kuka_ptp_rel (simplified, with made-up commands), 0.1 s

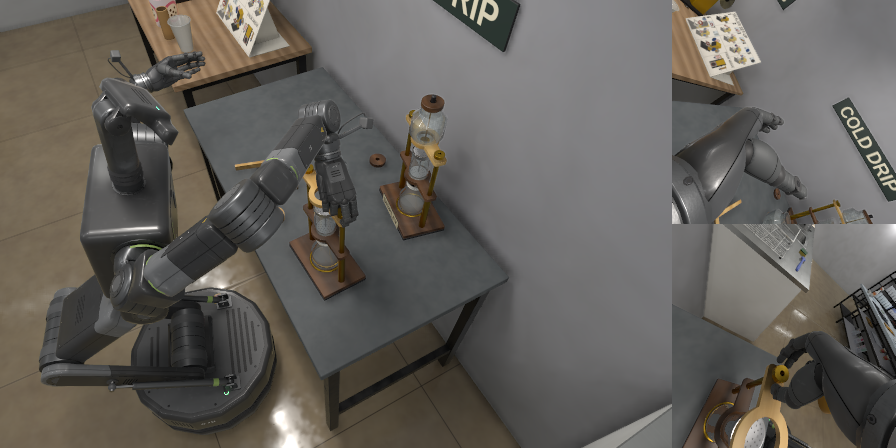R joints 143 10 -118 81 111 -111 137, 502 -117 330, 0 -1 -100, 13 -99 1, 33, tips 15 23 124, 25 71 125, 6 71 125, -10 41 60, -22 40 54. L joints -6 22 110 143 91 -79 87, 199 492 368, 95 -30 12, -31 -95 7, 96, tips 15 12 123, 21 -106 124, 4 -106 125, -13 -107 122, -28 -104 102. Torso joints 180. Base. Camera 336 -750 1138, 14 59 -79, 97 -23 0

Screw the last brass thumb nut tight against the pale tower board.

R: PTP_REL {A1 0.60, A2 2.72, A3 1.34, A4 4.36, A5 -3.50, A6 3.52, A7 -6.09}
R: SET_ring({ring_x 0.6, ring_y -1.5, ring_z 0.3})
